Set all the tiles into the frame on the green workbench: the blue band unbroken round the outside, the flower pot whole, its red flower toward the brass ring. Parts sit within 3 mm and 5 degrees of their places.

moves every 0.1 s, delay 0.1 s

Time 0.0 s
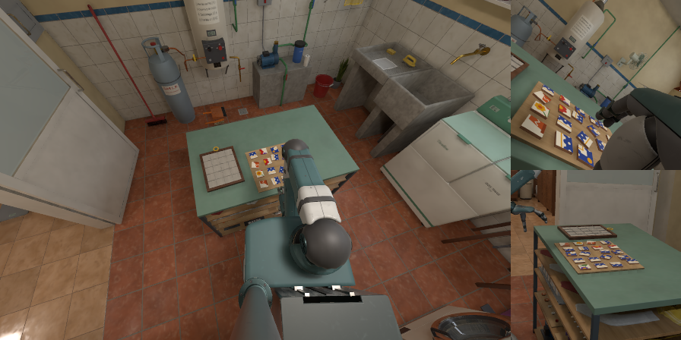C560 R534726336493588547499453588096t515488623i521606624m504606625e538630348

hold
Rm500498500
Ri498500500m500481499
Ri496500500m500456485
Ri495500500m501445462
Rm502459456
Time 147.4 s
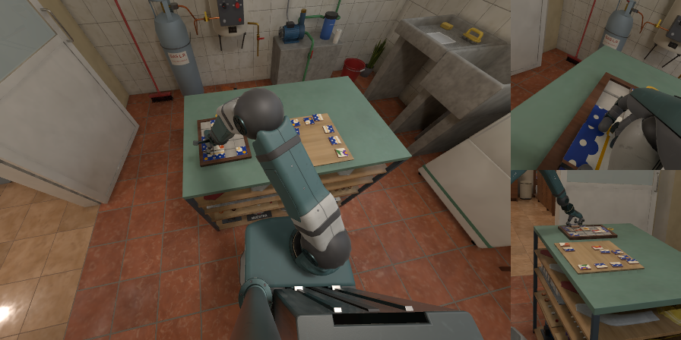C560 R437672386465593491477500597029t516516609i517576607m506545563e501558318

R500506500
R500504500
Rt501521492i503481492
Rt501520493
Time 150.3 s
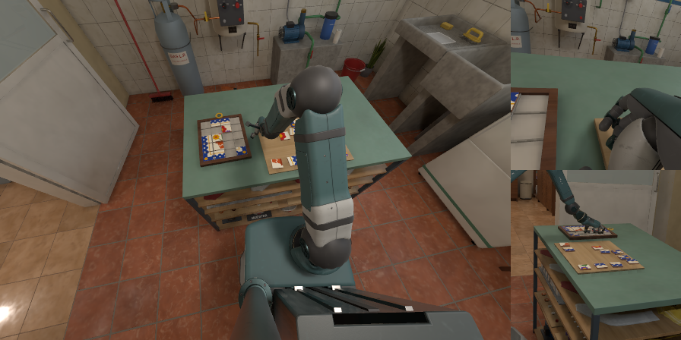C560 R503666410452585522537497593032t515514608i515580610m506544574e531550324

R558500502502514504500
R558500500502514504500
R559501496503514503500
R559501495503514503500
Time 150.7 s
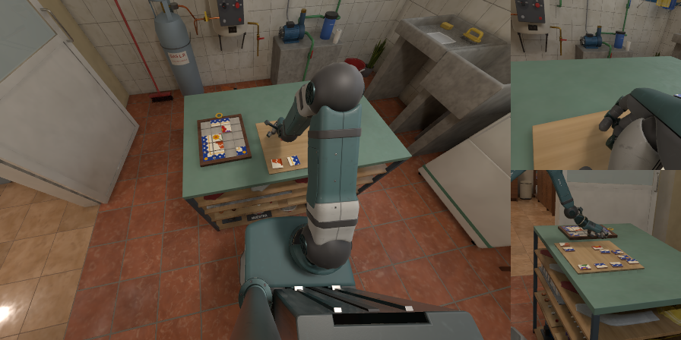C560 R526666411453581534555497583032t515514608i515580610m506544574e541549325

R558501492503514504500
R557500490503515504500
R557501487503515503500
R556502486504514503500
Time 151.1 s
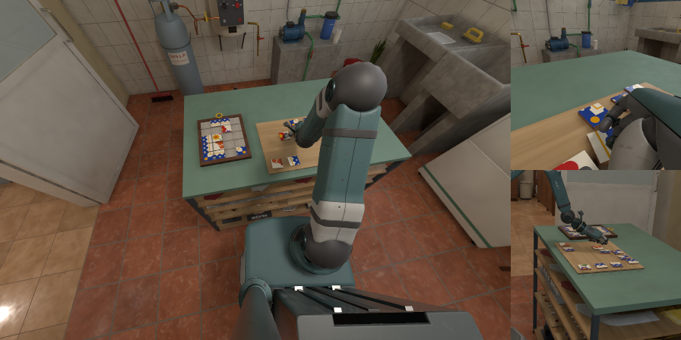C560 R549666408457577547572497570032t515514608i515580610m506544574e550549324

R555502483504515503500
R555502481504515503500
R554501478504515503500
R553503476504515503500
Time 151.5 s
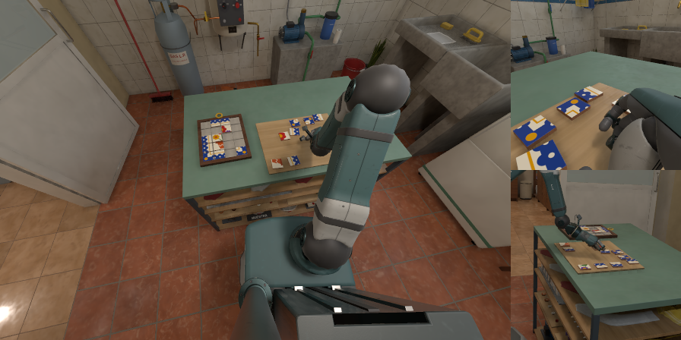C560 R572667402464572560585497553032t515514608i515580610m506544574e560550322

R551503474504515503500
R550504472504514503500
R548504470504514502500
R545505470504514502500
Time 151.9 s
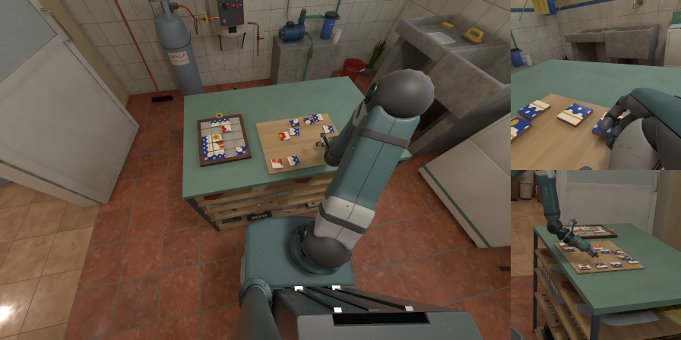C560 R593668392475567570594499534032t515514608i515580610m506544574e570551320

R538505473504512502500
R530505478503510501500
R520505484502506500500
R512505490501504500500
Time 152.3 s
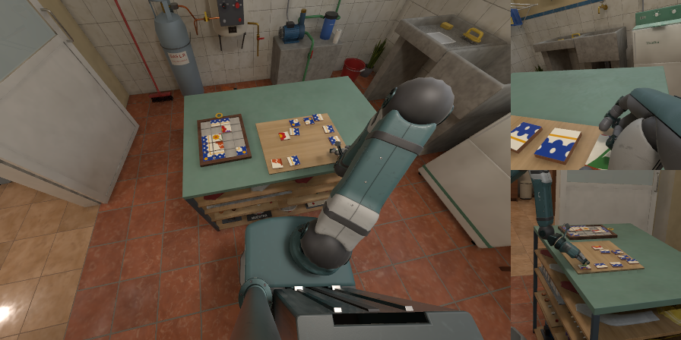C560 R607670382485562577598500519032t515514608i515580610m506544574e577554318

hold
R502501498
hold
hold
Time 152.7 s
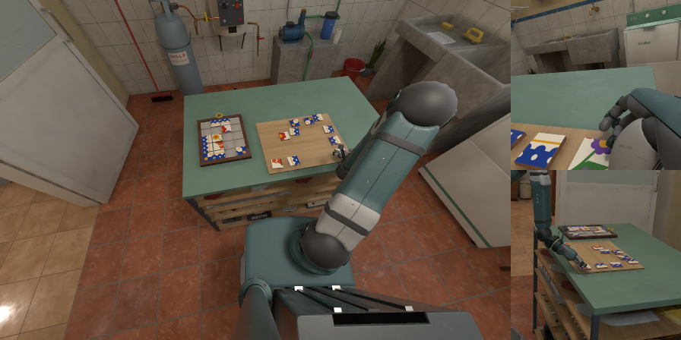C560 R609671380487562577599500517032t515514608i515580610m506544574e579554318

R500505502501500500500
R500509503502500500500
R500511502
R500509500
